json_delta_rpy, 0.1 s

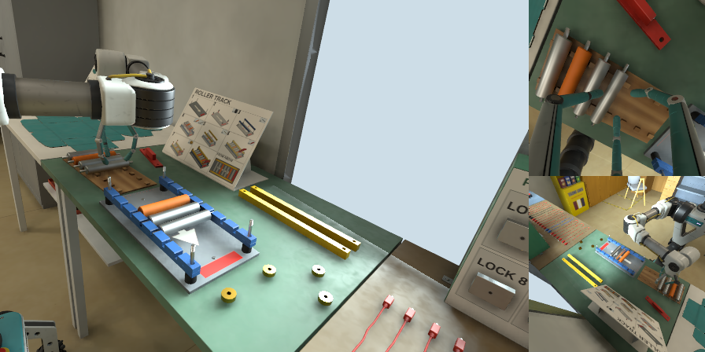R 448 105 55, 0 0 -100, 22 -98 0, 60, tips 0 -37 199, 32 18 199, -32 18 200. Base. Camera 210 -890 453, 62 68 -38, 77 -62 16

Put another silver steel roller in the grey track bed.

{"arm": {"position": {"x": -0.2, "y": 0.0, "z": -5.6}}}
